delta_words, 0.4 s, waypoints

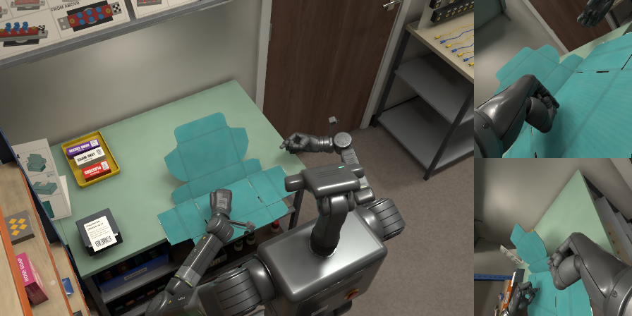R 195 1383 1150, -88 -1 -48, -45 35 82, 0, tips 21 44 80, 17 47 124, 6 44 74, -10 40 66, -22 39 60. L -18 1474 965, -3 87 49, -6 49 -87, 0, tips 21 -43 81, 18 -43 123, 6 -43 74, -10 -40 66, -22 -39 60. Base. Camera 2360, 1 78 62, 100 -2 0

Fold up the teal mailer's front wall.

R right 12 down 28 near 81 tipaway 14 cw 5 tipright 8t500500500i500501501m500500500r500500500l500500500 L left 2 up 9 away 1 tipnear 17 ccw 4 tipleft 6t501499499i500498501m500500501r500500500l500500500 B500500500
